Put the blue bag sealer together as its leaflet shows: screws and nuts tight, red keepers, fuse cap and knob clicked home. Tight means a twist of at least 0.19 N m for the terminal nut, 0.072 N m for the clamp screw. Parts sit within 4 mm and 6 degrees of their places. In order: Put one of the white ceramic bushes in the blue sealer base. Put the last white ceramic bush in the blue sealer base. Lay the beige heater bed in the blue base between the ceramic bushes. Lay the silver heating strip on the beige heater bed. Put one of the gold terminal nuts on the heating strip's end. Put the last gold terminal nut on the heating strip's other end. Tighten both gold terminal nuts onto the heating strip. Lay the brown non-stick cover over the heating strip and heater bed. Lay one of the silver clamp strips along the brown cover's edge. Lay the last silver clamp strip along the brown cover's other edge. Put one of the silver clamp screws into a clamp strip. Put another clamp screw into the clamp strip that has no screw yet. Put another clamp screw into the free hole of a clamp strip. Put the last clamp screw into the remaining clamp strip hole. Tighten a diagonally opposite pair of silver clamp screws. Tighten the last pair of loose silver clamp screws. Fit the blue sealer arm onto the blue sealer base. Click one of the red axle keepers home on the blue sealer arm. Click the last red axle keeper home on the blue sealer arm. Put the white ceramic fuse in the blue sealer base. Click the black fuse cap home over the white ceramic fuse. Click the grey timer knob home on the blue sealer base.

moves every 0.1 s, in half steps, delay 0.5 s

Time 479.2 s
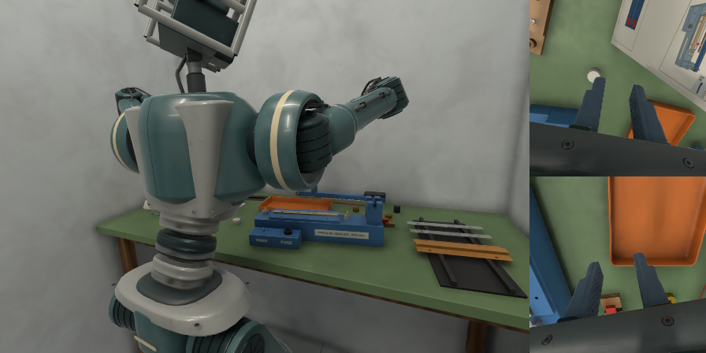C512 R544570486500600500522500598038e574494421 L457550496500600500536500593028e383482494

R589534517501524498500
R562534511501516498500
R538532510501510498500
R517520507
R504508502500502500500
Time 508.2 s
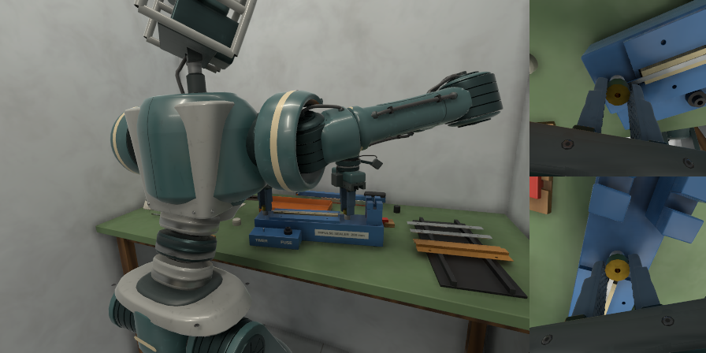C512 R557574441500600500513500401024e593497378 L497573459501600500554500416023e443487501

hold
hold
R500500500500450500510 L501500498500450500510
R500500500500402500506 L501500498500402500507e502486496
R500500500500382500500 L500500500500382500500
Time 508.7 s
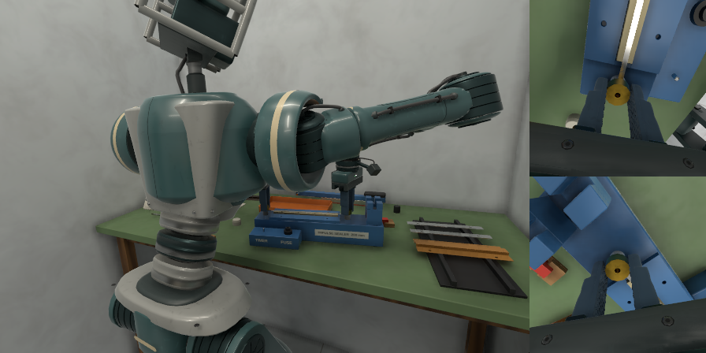C512 R557574441500600500434500425024e593497378 L497573459501600500472500404023e442490502

R500500500500380500500e499500502 L500500500500380500500
R500500500500380500500 L500500500498380499500
R500500500500382500500 L500500500498380499500e501484494
R501500498498382499500 L500500500500380500500
R501500498500380500500e498500504 L500500500500382500500
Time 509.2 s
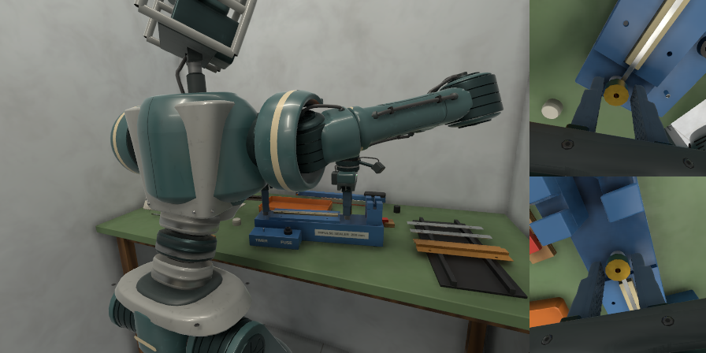C512 R557574441500600500473500404030e593497378 L497573459501600500516500401030e443489502

R500500500500380500500 L499500502500382500500
R499500502500380500500 L500500500500380500500
R500500500500380500500e500498500 L501500498500380500500e506482489
R502500501500382500500 L500500500500380500500
R500500500500382500500 L500500500500382500500
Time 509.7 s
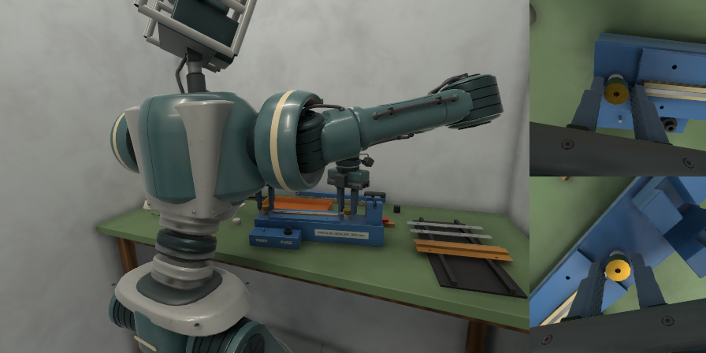C512 R557574441500600500574500433030e593498378 L497573458501600500596499471030e443486500

R500500500500380500500e500500500 L500500500500382500500e507482488
R500500500500380500500 L500500500500380500500
R500500500500380500500 L500500500500380500500e506476485
R500500500500380500500 L500500500500380500500
R500500500500380500500e499498502 L500500500500380500500
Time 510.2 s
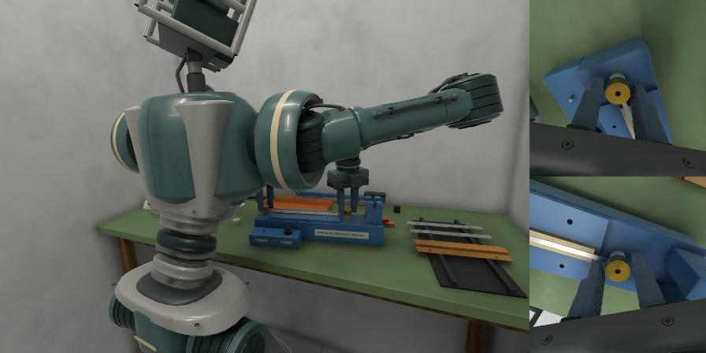C512 R557574441500600500593500537030e593498378 L497574459500600500568500573030e445481498

R500500500498380499500 L500498500500380500500
R500500500498382499500 L499500502500382500500
R500500500500382500500e500500500 L500500500500382500500e512470475
R500500500500380500500 L500500500500380500500
R500500500500380500500 L498500499500380500500
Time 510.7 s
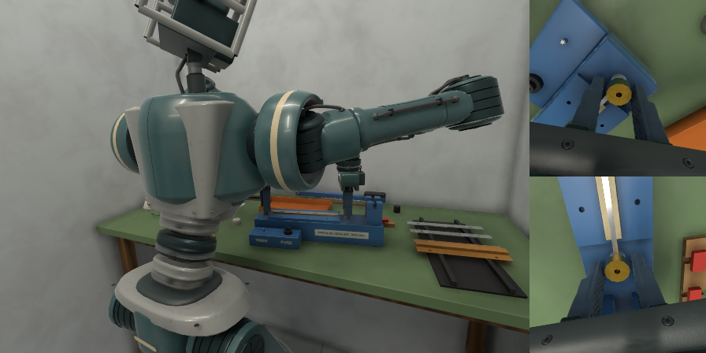C512 R557574441500600501507499600030e593499378 L497574459500600500464500593030e447476495

R500500500498380499500e501498498 L498500499500380500500
R500500500498380499500 L500500500500382500500
R500500500500388500500 L500500500500390500500
R500500500500430500500 L500498500500430500500
L500500500499474502500
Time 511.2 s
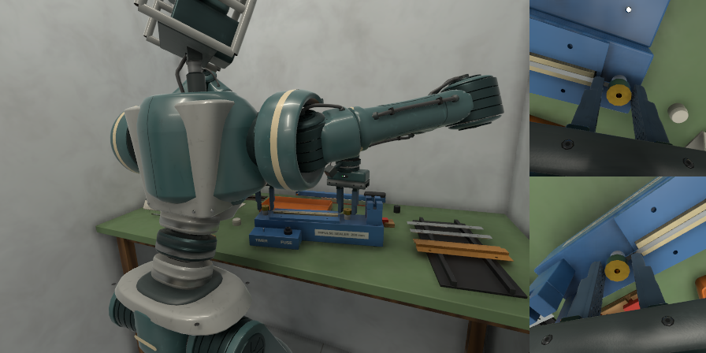C512 R557574441500600501414500550030e593498378 L497574459501600500400501509030e449469489

hold
hold
R500500500500550500489e499494502 L500498500500550500489
R500500500500598500500 L500498500500600500500
R500500500500618500500 L500500500500618500500
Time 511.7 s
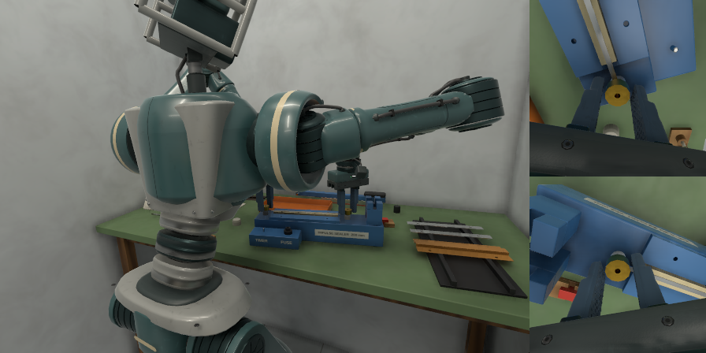C512 R557574441500600500406500467030e593499378 L497573458501600500429501430030e453461480

R500500500502620501500e500496500 L500500500501620498500e488526530
R500500500502620501493 L502500501501620498500
R500500500502620501500 L502500501500620500495
R500500500502620501504e498498499 L502500501500620500500
R499500502502620501500 L502500501500618500500
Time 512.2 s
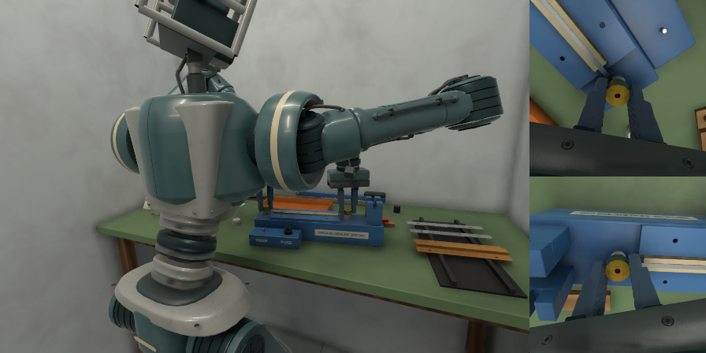C512 R557574441501600500400501501024e593499378 L497573458500600500409500459023e451465485

R499500502502620501500 L503500499500618500500e495526518
R499500502502620501500 L503500499500620500500
R499500502502618501500 L504500500498620499500e495520513
R499500502502618501500 L505500498498620499500
R499500502502620501500e499500502 L504500497498620499500
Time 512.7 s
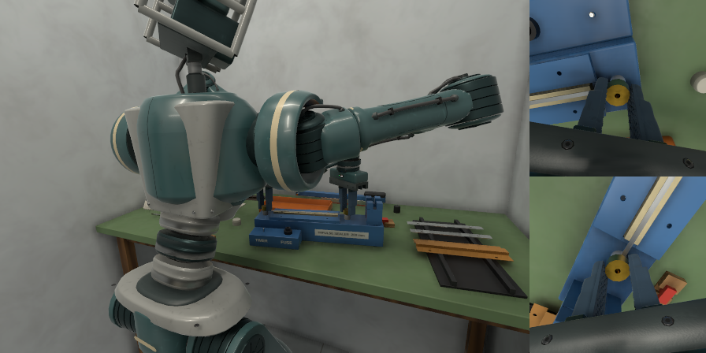C512 R557574441500600500468500595024e593498378 L496573459500600500431500572023e447473492

R499500502502620501500 L504500497498620499500
R499500502503620499500 L504502497498618499500
R499500502501620498500e499496502 L504502497498620499500e495516509
R499500502500620500500 L504502497498620499500
R499500502502618501500 L502502496498620499500
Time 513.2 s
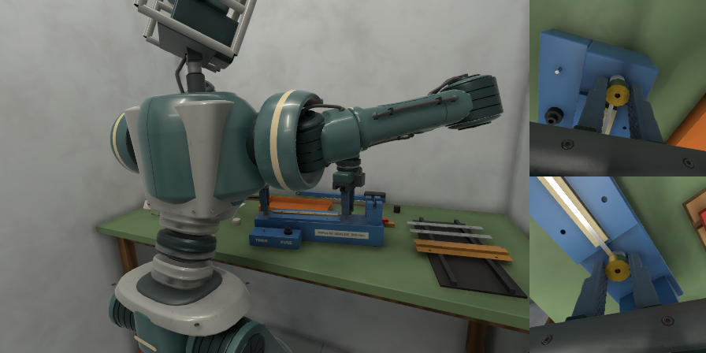C512 R557574441500600500570500571024e593498378 L496573459500600501534499594023e445479497

R499500502502620501500e498494499 L502502496500620500500
R499500502500620500500 L502502496500620500500e500512504
R500500500500620500500 L502502496499620502500
R500500500500620500500 L502502496499620502500
R500500500500620500500 L500502496499620502500
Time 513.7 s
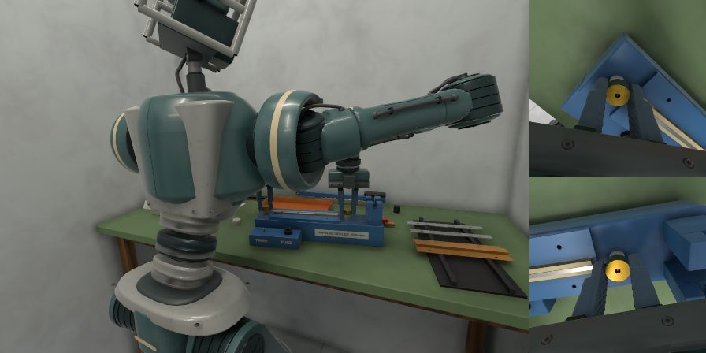C512 R557574441500600500595500468024e593498378 L496573459501600501599499511023e444484500

R500500500501620498500 L500502496500620500500e498510504
R500500500501620498500 L499502497500620500500
R500500500500610500500e499496502 L499502497499612502500
R500500500502570501500 L499502497499570502500
L501502498500526500500
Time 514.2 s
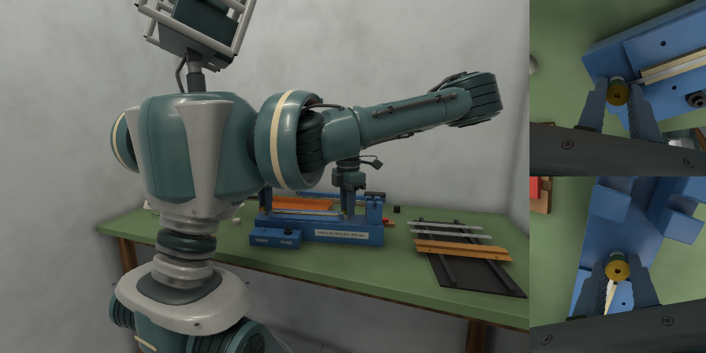C512 R557574441500600500513500401024e593497378 L497573459501600501554500416023e443488502

R500500500500504500500
hold
R500500500500492500510 L501502498500490500510
R500500500500450500506 L501502498500450500507
R500500500500406500500 L500500500500404500500e502488496
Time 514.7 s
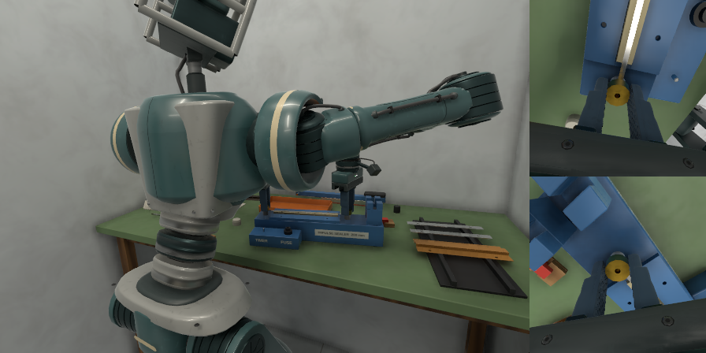C512 R557574441500600500433500426024e593497378 L497574459501600500470500404023e442491503

R500500500500386500500 L500500500498384499500
R500500500500382500500e499496502 L498500499498380499500e501484494
R500502500498380499500 L500500500500380500500
R500500500500380500500 L500498500500382500500
R500500500500380500500e501500498 L500500500500380500500e503486495
